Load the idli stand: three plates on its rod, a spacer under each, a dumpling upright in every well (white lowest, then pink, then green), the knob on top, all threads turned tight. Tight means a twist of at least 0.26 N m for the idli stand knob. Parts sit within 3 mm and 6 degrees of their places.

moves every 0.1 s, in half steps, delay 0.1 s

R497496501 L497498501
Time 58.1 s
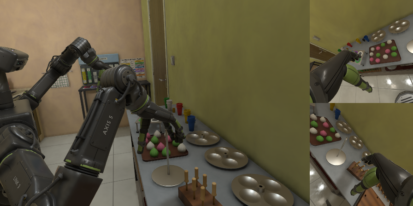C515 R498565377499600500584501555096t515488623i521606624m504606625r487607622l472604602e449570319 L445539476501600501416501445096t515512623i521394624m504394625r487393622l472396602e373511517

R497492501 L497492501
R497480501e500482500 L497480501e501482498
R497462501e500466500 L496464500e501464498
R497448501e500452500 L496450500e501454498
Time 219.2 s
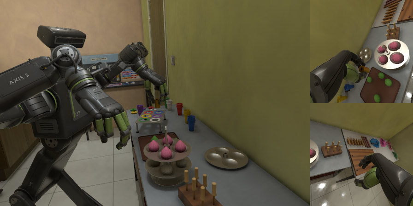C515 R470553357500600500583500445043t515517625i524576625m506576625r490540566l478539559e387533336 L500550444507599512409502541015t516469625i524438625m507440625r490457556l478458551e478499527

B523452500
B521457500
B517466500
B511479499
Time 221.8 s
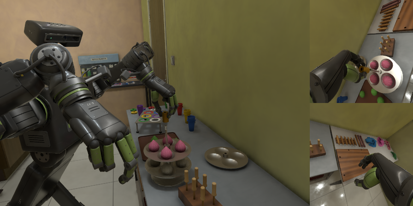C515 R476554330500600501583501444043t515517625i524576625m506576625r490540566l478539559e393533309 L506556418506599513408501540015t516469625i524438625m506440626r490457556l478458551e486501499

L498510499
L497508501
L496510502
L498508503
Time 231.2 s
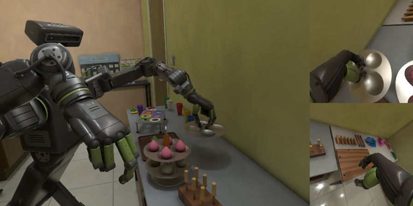C515 R476554330500600501583501444043t515517625i524576625m506576625r490540566l478539559e393533309 L544576439502600500405502530014t515467624i524438625m506437625r490458556l478458551e491520518

L418432498500506500500e478460519
L421434498500506500500
L426438498501506503500
L439450499501506503500
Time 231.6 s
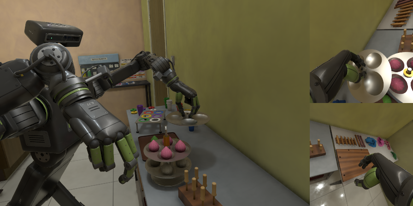C515 R476554330500600501583501444043t515517625i524576625m506576625r490540566l478539559e393533309 L527562439502600500406502534014t515467624i524438625m506437625r490458556l478458551e486512523

L460464501
L476478501
L489490503
hold
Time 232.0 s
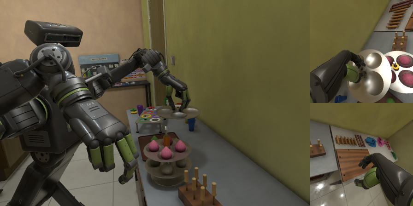C515 R476554330500600501583501444043t515517625i524576625m506576625r490540566l478539559e393533309 L519556438501600500407501536014t515467624i524438625m506437625r490458556l478458551e484508524

hold
L490496489498502499500
L479496473
L464496449499504497500e509482456
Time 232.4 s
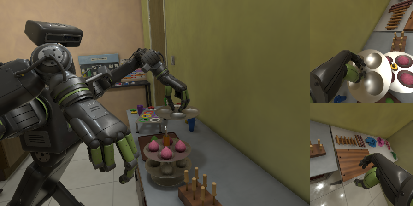C515 R476554331500600501583501444043t515517625i524576625m506576625r490540566l478539559e393533309 L518556436501600500407501537014t515467624i524438625m506437625r490458556l478458551e484508523

L453498432499504497500e509476440
L449498428498504499500e508478434
L452498434498504499500e506484438
L465500454498504499500e504490453
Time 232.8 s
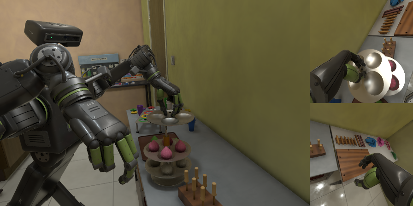C515 R476554330500600501583501444043t515517625i524576625m506576625r490540566l478539559e393533309 L509557422502600499408502540014t515467624i524438625m506437625r490458556l478458551e486504512

L480502476
L493504493
L497508501
L498510503
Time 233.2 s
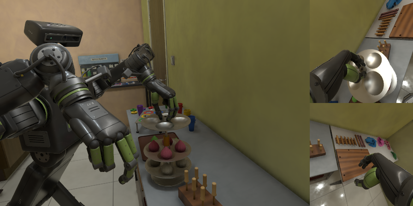C515 R476554330500600501583501444043t515517625i524576625m506576625r490540566l478539559e393533309 L505558417503600499409503541014t515467624i524438625m506437625r490458556l478458551e486503505

L499510502
L497508501
L498508503
hold
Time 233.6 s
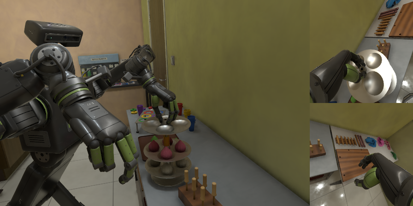C515 R476554330500600501583501444043t515517625i524576625m506576625r490540566l478539559e393533309 L505561416503600499409503541014t515467624i524438625m506438625r490458556l478458551e487504504

hold
hold
hold
hold
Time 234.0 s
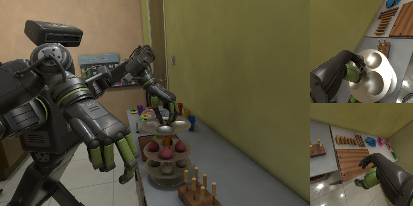C515 R476554330500600501583501444043t515517625i524576625m506576625r490540566l478539559e393533309 L505562417503600499409503541014t515467624i524438625m506438625r490458556l478458551e487504505

L496506502t500489497i499506498m500505498r500499500
L496518502t500491497i499505498m500504498
L496528502t500493498i499504498m500503498
L499530502t500494499i499504499m500503499
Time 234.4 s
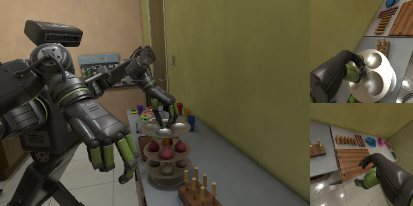C515 R476554330500600501583501444043t515517625i524576625m506576625r490540566l478539559e393533309 L505565417503600499409503541015t515468624i524438625m506437625r490457556l478458551e488505504

L499528502
L496518502t500495498m500502499
L496506502t501495498i499503499
Lr500500501l500500501
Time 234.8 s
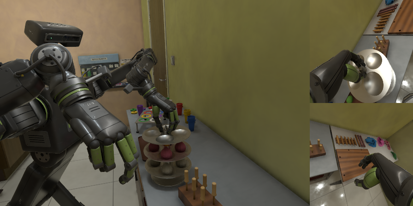C515 R476554330500600501583501444043t515517625i524576625m506576625r490540566l478539559e393533309 L505570416503600498409503541016t514468624i524438625m506437625r490457556l478458551e490509504

Lt501495499
Lr500501501l501501501
Lr500501501
L499496502500496500500
L499498502498492499500t501497499i500502499m500502499
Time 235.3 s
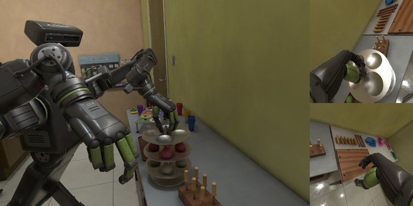C515 R476554330500600501583501444043t515517625i524576625m506576625r490540566l478539559e393533309 L505570416503600498409503541016t514469624i524438625m506437624r490458558l478459552e490509503

L499496502t500499500i500501500m500501500
L498494503500498500500t500501500i500499500m500499500e496490495
Lt500503500i500497500m500496500
Lt500505500i500495500m500495500
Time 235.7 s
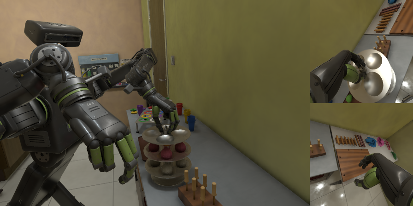C515 R476554330500600501583501444043t515517625i524576625m506576625r490540566l478539559e393533309 L505570416503600498407503538018t514470624i524437625m506436625r490458558l479459552e489508503

L498498503t501506500i500493500m500493500r500500502l500501502
Lm500497500r500500504l501502503
Lm500499501l500501505
L499494502m500500501r500500503
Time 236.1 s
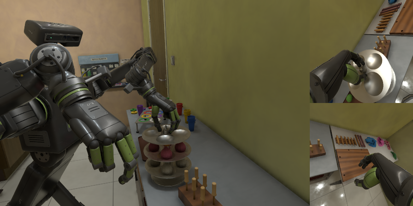C515 R476554330500600501583501444043t515517625i524576625m506576625r490540566l478539559e393533309 L505570416503600498407503538030t515476624i524431625m506430625r490458560l479460554e489507503

L499482502r500500502l500500503
L499466506r500500502
L498452525499504502500r500500502
L499446547495510504500t500506500i500494500m500494500l500500501
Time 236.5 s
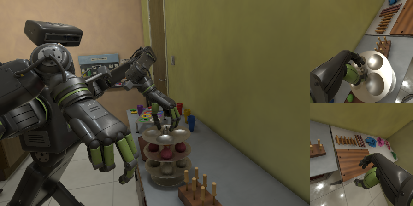C515 R476554330500600501583501444043t515517625i524576625m506576625r490540566l478539559e393533309 L505566416503600498407503538031t515476624i524430625m506430626r490458563l478461558e488506503

L502464577491518506500t500509500i500491500m500491500r500501501
L504486599490524508500r500501501e473536629
L504498611489526510500t500505500e460550638
L502502610487526509500r500501501e450560629
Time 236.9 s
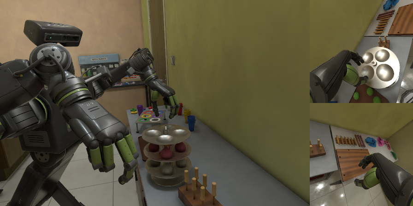C515 R476554330500600501583501444043t515517625i524576625m506576625r490540566l478539559e393533309 L506559431498600493412502548047t515484624i524422625m506422626r490459565l478461559e484509524

L503518601489526510500e446566612
L502538587490524508500
L501568555494516506500
L500590526496510502500
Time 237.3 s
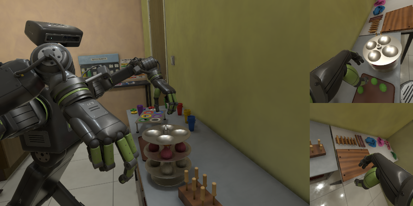C515 R476554331500600501583501444043t515517625i524576625m506576625r490540566l478539559e393533309 L506563452490599486423501564050t515486624i524421625m506421626r490460566l478461559e473523549

L500602507499506502500
L499604502499504502500e505534503
L498598499e509530496
L497588501500502500500e509530496
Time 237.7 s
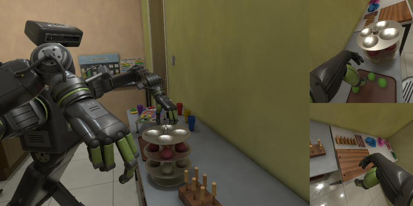C515 R476554330500600501583501444043t515517625i524576625m506576625r490540566l478539559e393533309 L506585455487598485427501568050t515486624i524421625m506421626r490460566l478461559e472532552

L496568502e509526494
L499542502e504516500
L499518502498500499500e502508497
L499504502
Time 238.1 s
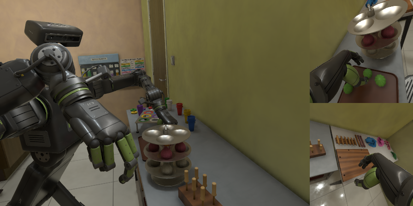C515 R476554331500600501583501444043t515517625i524576625m506576625r490540566l478539559e393533309 L506600455487598485427500569050t515486624i524421625m506421626r490460566l478461559e473538551

hold
hold
hold
hold
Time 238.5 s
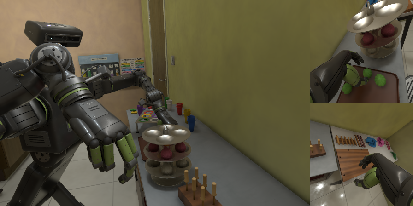C515 R476554331500600501583501444043t515517625i524576625m506576625r490540566l478539559e393533309 L506601455487598485428501569050t515486624i524421625m506421626r490460566l478461559e473538551

L500498500
hold
L498498499
hold
hold
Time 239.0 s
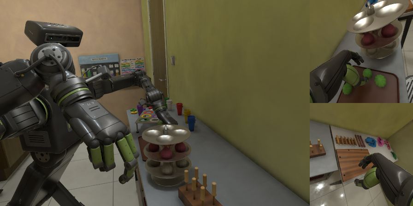C515 R476554331500600501583501444043t515517625i524576625m506576625r490540566l478539559e393533309 L506601455487598485427501569050t515486624i524421625m506421626r490460566l478461559e473538551

hold
L498510503
L499526506
L500540504
L499546502
